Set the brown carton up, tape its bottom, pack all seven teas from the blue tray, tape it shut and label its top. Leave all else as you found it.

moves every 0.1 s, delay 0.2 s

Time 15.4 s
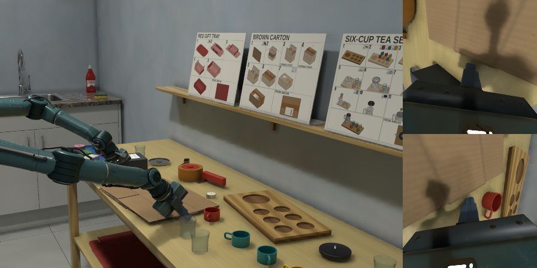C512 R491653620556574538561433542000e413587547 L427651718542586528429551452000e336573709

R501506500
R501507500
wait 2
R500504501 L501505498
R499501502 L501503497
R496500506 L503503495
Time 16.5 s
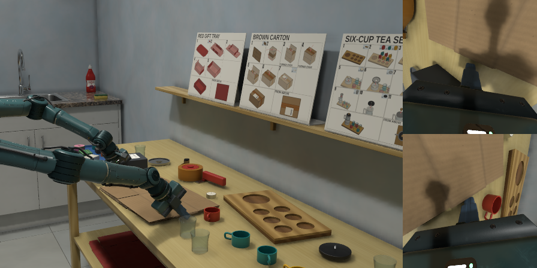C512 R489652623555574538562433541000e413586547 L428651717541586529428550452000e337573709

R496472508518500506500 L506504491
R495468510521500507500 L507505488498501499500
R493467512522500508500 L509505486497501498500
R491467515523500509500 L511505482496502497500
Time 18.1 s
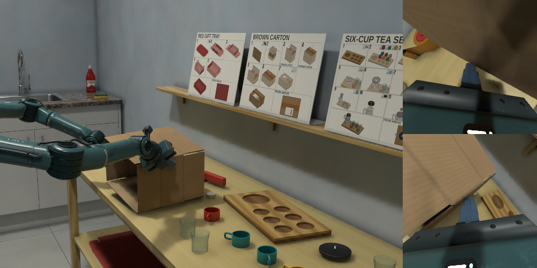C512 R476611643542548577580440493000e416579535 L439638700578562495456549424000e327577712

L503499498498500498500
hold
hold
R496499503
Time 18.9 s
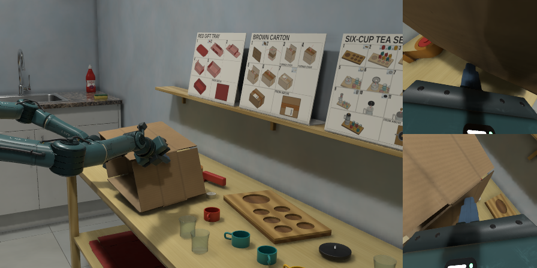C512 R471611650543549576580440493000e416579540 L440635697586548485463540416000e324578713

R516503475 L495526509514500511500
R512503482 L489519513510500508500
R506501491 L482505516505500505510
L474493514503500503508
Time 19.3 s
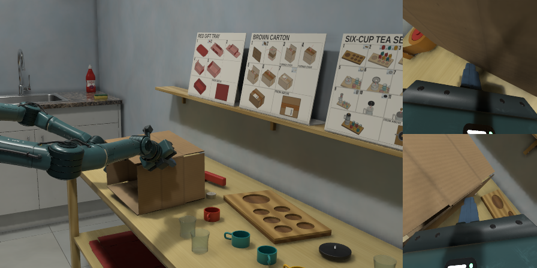C512 R478612640542548577580440493000e416579534 L439644699578563495455549425000e327581711

L469487509503500503517e474485510
L464482501505501505500
L461478494506501506518
L458476490507501507500
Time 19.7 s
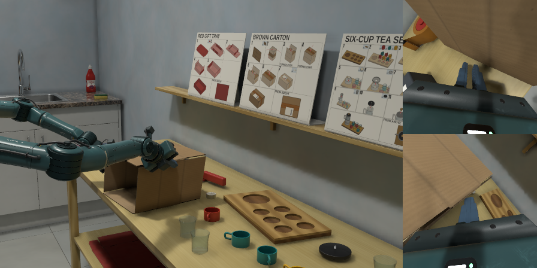C512 R478612639542548577580440493000e416579533 L428640704575567498453551428016e319577715

L461477491506501507500
L476485494504501504500
hold
L500501500500500501500
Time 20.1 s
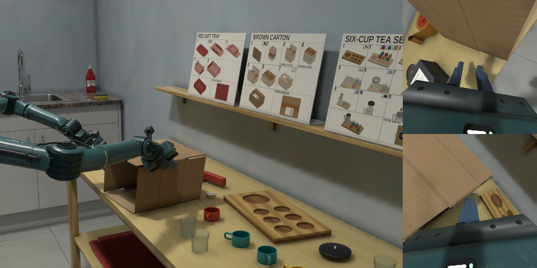C512 R478612639542548577580440493000e416579533 L411631701568573504447553434030e304571717

L500501500
hold
hold
hold
R499499500
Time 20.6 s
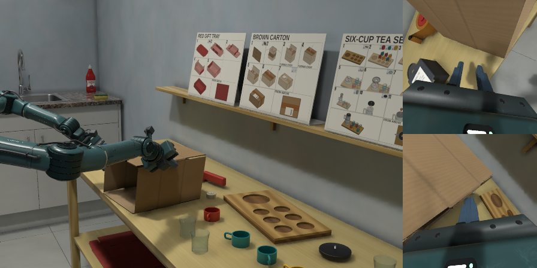C512 R478612639542548577580440493000e416579533 L410631700567574504446553434030e303570717

hold
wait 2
L498495493496488497503
L496489486493477493505
L495486483492472491500
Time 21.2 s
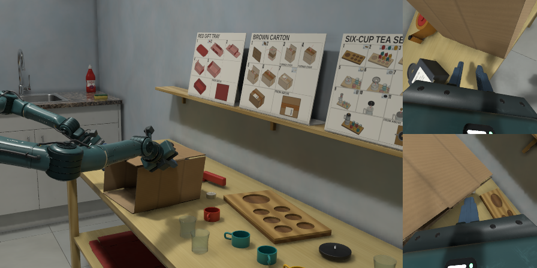C512 R478612639542548577580440493000e416579532 L410631700567574504446553434030e303570717

L495487483491472491503
L495488484490472492500
L494488484490472492503e520505498
L494488483491472492500
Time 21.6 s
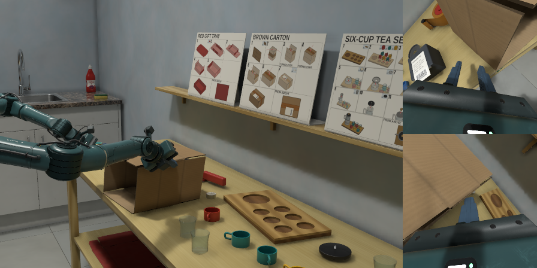C512 R478611639542548577580440493000e416579532 L408626694570568521480548414038e304573717

L494488483491472492500
L494489483491473492500
L495491482492475493510
L499494478493478494500
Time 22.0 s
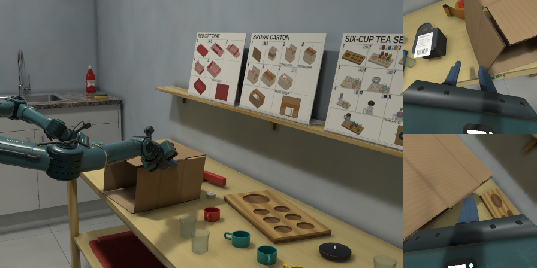C512 R478611639542548577580440493000e416579532 L405621686565565540522534409041e314576715

L505497474494481495508e545507482
L515504474497488497500e545497482
L522511480499496499497e537492483
L522517497e518497490
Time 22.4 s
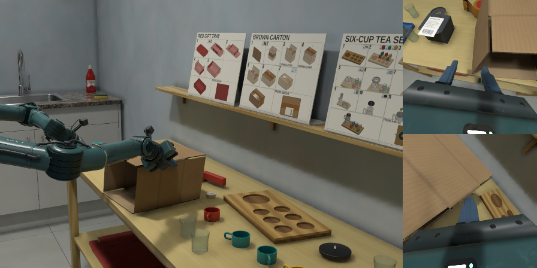C512 R478611639542548577580440493000e416579532 L405618677556564552553520418058e331581710

L519521514500500500497e501502499
L517523522
L516522522500501500497
L509512515
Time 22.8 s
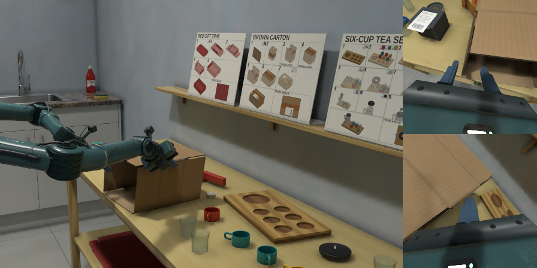C512 R478611639542548577580440493000e416579532 L414625675554564554557519420052e340580705

L500503508500500500497
L497499503
L498500501500500500497
hold
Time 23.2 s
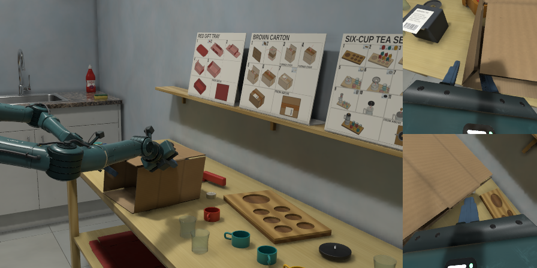C512 R478611639542548577580440493000e416579532 L418630681554564554557519420046e338581706

L500500500500500500497
hold
L500500500500500500497
hold
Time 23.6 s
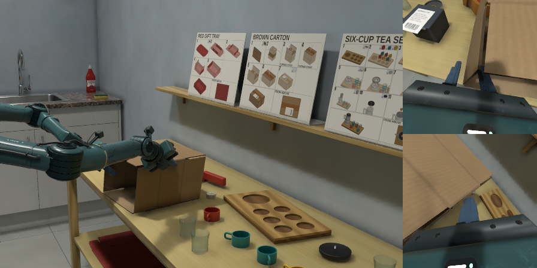C512 R478611639542548577580440493000e416579532 L418630682554564554557519420040e338581707

L500500500500500500497
hold
L500500500500500500497
hold
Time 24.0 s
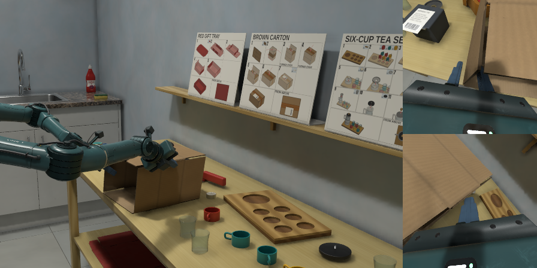C512 R478611639542548577580440493000e416579532 L418630682554564554557519420034e338581707

L500500500500500500497
hold
L500500500500500500497
hold
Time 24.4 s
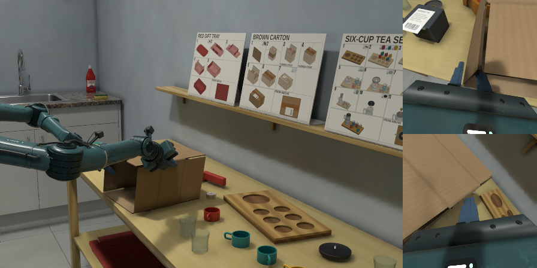C512 R478611639542548577580440493000e416579532 L418630682554564554557519420028e338581707

L500500500500500500497
hold
L500500500500500500497
hold
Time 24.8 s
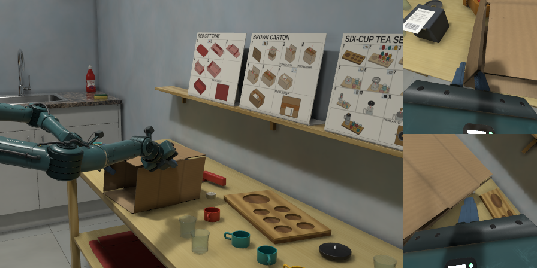C512 R478611639542548577580440493000e416579532 L418630682554564554557519420022e338581707

L500500500500500500497
hold
L500500500500500500497
hold
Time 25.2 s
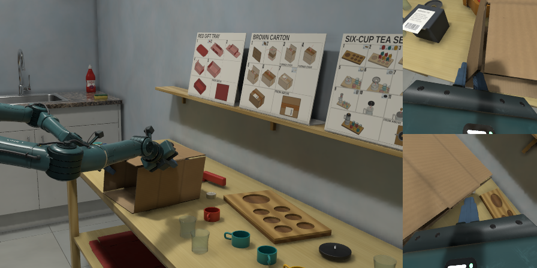C512 R478611639542548577580440493000e416579532 L418630682554564554557519420016e338581707

L500500500500500500497
hold
L500500500500500500497
hold
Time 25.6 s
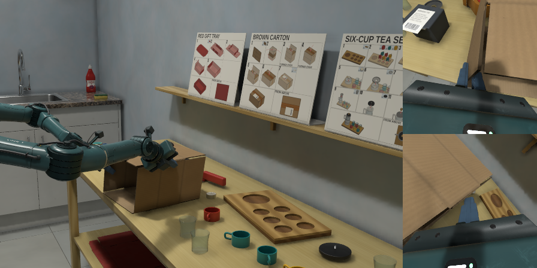C512 R478611639542548577580440493000e416579532 L418630682554564554557519420009e338581707

L501500499500501500497
hold
R500500499
R505497489 L501501499499500500507
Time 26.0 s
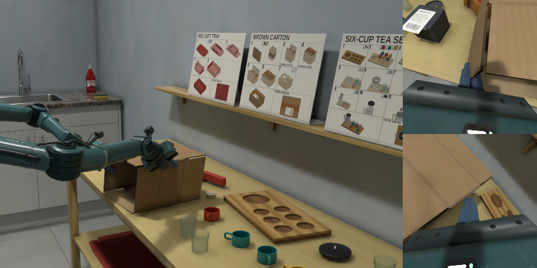C512 R478611639542548577580440493000e416579532 L417630682554564554557520420003e338581707

R509495478500500500510
R506497472497499499508
R497503470494499498518
R485510469491498496500
